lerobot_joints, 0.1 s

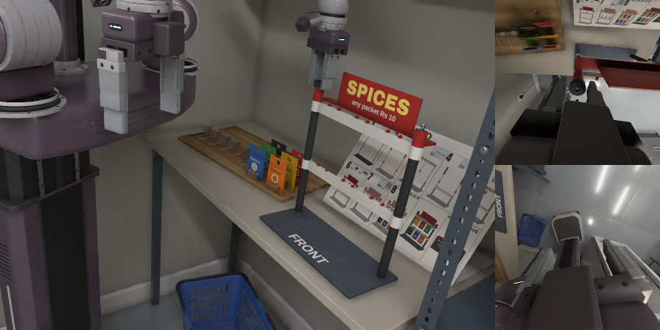R joints 0 -4 0 137 1 46 0, 298 -186 418, 1 1 -100, 0 -100 -1, 94. L joints 38 7 26 102 0 45 17, 337 404 366, 0 0 -100, 81 -59 0, 41. Torso joints 861. Base. Camera 652 -611 601, -39 82 -41, 88 47 10
{"right_j1.pos": -0.2, "right_j2.pos": -3.7, "right_j3.pos": 0.5, "right_j4.pos": 136.6, "right_j5.pos": 0.6, "right_j6.pos": 46.2, "right_j7.pos": -0.2, "right_grip.pos": 100, "left_j1.pos": 37.7, "left_j2.pos": 6.6, "left_j3.pos": 26.2, "left_j4.pos": 101.9, "left_j5.pos": -0.3, "left_j6.pos": 45.3, "left_j7.pos": 16.6, "left_grip.pos": 44, "t1.pos": 860.7, "forward.pos": 0.0, "left.pos": 0.0, "turn_left.pos": 0.0}

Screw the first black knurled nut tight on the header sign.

{"right_j1.pos": -0.2, "right_j2.pos": -3.7, "right_j3.pos": 0.5, "right_j4.pos": 136.6, "right_j5.pos": 0.6, "right_j6.pos": 46.3, "right_j7.pos": -0.2, "right_grip.pos": 100, "left_j1.pos": 37.9, "left_j2.pos": 6.5, "left_j3.pos": 26.4, "left_j4.pos": 102.1, "left_j5.pos": 0.3, "left_j6.pos": 44.8, "left_j7.pos": 42.0, "left_grip.pos": 44, "t1.pos": 860.7, "forward.pos": 0.0, "left.pos": 0.0, "turn_left.pos": 0.0}
